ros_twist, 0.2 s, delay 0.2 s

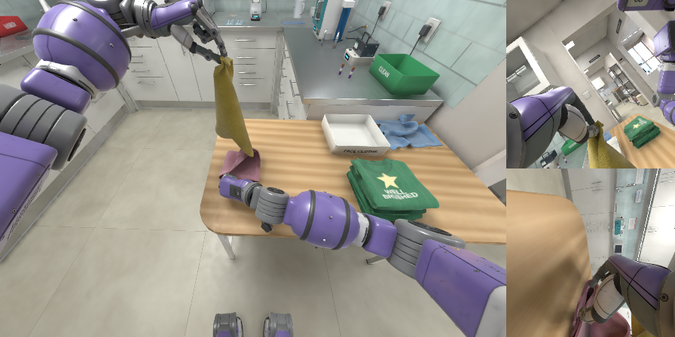R 484 63 825, 79 1 -62, 3 100 6, 28, tips 15 17 124, 15 77 126, 7 43 74, -10 40 66. L 594 75 1171, -6 -69 -72, 7 72 -70, 0, tips 18 -41 123, 16 -57 125, 6 -45 63, -11 -43 56. Base. Head 0 52. Camera 161 0 1309, 62 0 -78, 0 -100 0

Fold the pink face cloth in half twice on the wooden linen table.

right_twist: {linear: {x: 0.020, y: 0.001, z: -0.009}, angular: {x: 0.01, y: -0.12, z: 0.08}}
right_gripper: {position: 0.027}
right_thumb: {thumb_x: 0.000, thumb_y: 0.000, thumb_z: 0.000}
right_index: {index_x: 0.000, index_y: 0.000, index_z: 0.000}
right_middle: {middle_x: 0.000, middle_y: 0.000, middle_z: 0.000}
right_ring: {ring_x: 0.000, ring_y: 0.000, ring_z: 0.000}
left_twist: {linear: {x: 0.000, y: 0.000, z: 0.000}, angular: {x: 0.00, y: 0.00, z: 0.00}}
left_gripper: {position: 0.000}
left_thumb: {thumb_x: 0.000, thumb_y: 0.000, thumb_z: 0.000}
left_index: {index_x: 0.000, index_y: 0.000, index_z: 0.000}
left_middle: {middle_x: 0.000, middle_y: 0.000, middle_z: 0.000}
left_ring: {ring_x: 0.000, ring_y: 0.000, ring_z: 0.000}
cmd_vel: {linear: {x: 0.000, y: 0.000}, angular: {z: 0.00}}
head: {pan: 0.00, tilt: 0.00}
